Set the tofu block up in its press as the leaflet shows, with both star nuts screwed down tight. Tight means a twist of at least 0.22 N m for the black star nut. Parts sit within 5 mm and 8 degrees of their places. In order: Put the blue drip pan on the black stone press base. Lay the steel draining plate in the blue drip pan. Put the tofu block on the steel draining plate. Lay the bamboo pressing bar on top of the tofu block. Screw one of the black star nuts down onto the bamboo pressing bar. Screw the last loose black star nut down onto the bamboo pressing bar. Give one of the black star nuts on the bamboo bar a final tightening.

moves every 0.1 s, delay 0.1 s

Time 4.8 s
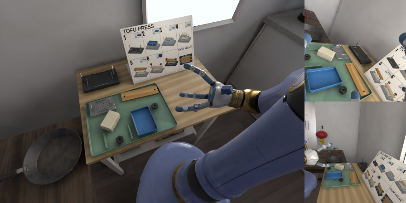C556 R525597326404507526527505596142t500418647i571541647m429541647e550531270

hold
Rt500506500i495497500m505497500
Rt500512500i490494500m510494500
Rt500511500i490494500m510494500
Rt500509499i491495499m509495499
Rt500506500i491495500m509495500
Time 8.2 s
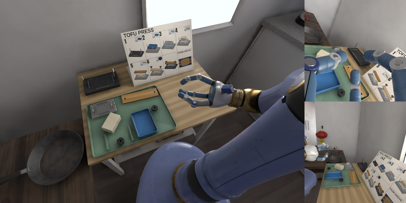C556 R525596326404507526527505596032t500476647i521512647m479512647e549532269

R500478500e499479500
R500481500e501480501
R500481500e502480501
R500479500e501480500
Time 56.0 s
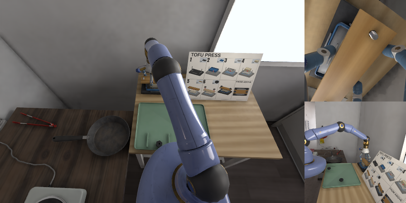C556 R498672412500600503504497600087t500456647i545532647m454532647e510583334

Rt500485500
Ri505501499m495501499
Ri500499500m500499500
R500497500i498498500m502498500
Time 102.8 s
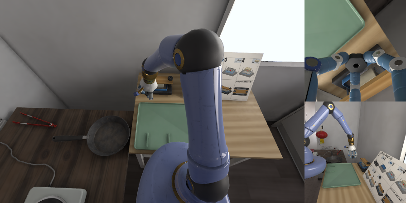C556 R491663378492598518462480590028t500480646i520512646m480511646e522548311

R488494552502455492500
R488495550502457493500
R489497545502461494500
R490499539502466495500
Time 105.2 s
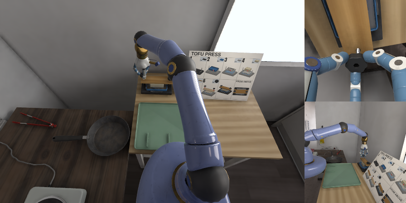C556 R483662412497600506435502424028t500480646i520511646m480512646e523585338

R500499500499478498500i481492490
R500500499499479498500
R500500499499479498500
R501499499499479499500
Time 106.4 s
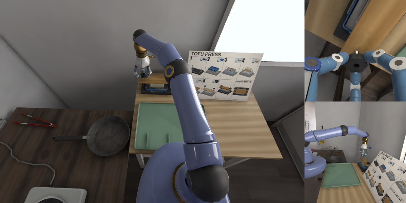C556 R484662411500600500499500400028t500480646i520512646m480512646e521590340

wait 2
R501500500
R502501500500500499500
R502502500
R500504500
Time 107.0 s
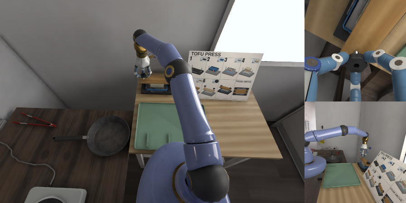C556 R484662411500600500498500400028t500480646i520512646m480512646e521590340

R500505500
R500505500
R501505500
R501506500
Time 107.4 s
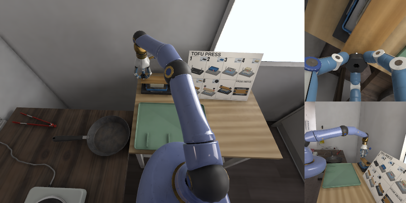C556 R484664411500600500498500400028t500480646i519512646m480512646e521591340

R501504500
R501502500
hold
hold
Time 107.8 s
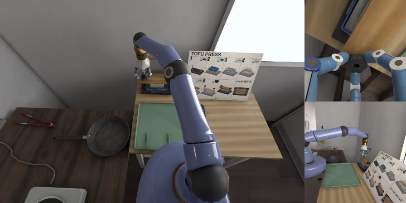C556 R484665411500600500498500400028t500480646i519512646m480512646e521591340

R501500499500513500500i482491491m519492492
R501500499500529500500
R500500499500542500500t500512495i483492492m518493492
R500500499500552500500
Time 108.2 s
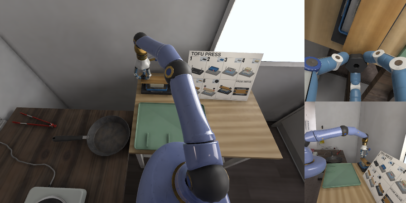C556 R484665411500600500477500403028t500480646i519512646m480512646e521591340

R500500499500556499500t500511495i483493492m517492492
R500500500500558499500
R500500500500558500500
R500500500500557500500
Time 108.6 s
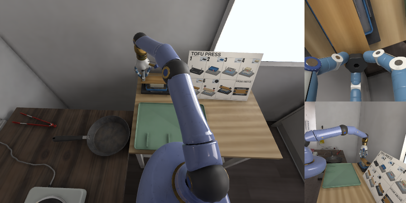C556 R484665411500600500408500461028t500480646i520512646m481513646e519589339

R499500500500557500500
R499500500500557500500
R500500500500558500500i482494492m515492493
R499500500500557500500
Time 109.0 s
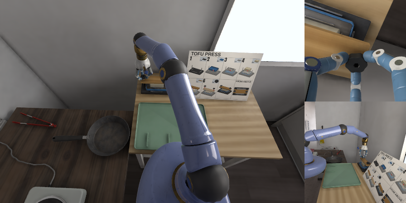C556 R484665411500600500411500545028t500480646i520511646m481512646e516588338

R499501501500557500500
R499501501501557500500
R500500501501557500500
R500500501500557500500
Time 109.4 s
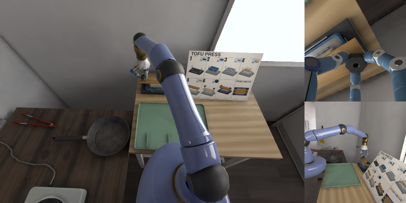C556 R484666411501600500468500595028t500479646i520512646m480512646e514587337

R500500501500557501500
R500501501501557500500
R500501501501557500500
R500500502501558500500
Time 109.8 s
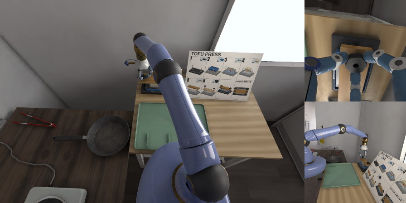C556 R484666411500600500551500586028t500479646i520512646m480512646e511587336

R501500502501557500500
R501500501501557500500
R501500501500558500500
R501500501500557501500
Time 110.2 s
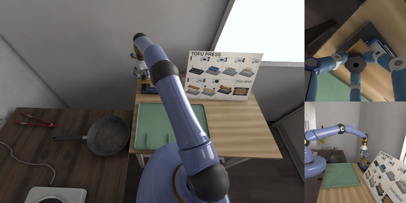C556 R484666411501600500599499515028t500479646i519512646m481512645e508587335

R501500501501557500500
R501500501501553500500i484493492m514492494
R501500501501533500500
R501500500500512500500
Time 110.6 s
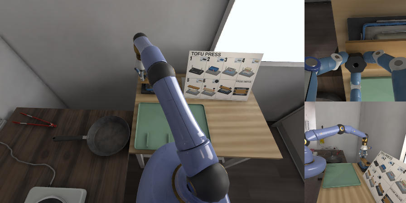C556 R484666411500600500573500432028t500479646i519512646m481512645e506588334

hold
hold
R501500500501494500500t500509496i488494494m510494496
R501500500500486500500t500503499i496498498m504498499
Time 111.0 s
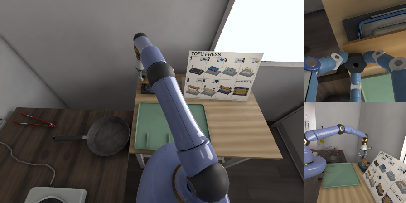C556 R484666411500600500569500428028t500479646i519512646m481512645e506588334

R501500500500470499500t500499500i501500500m500501500
R501500501500454500500t500499500m499501500
R500500500500447500500t500499500i502501500m499502500
R500500500500445500500t500499500i502501500
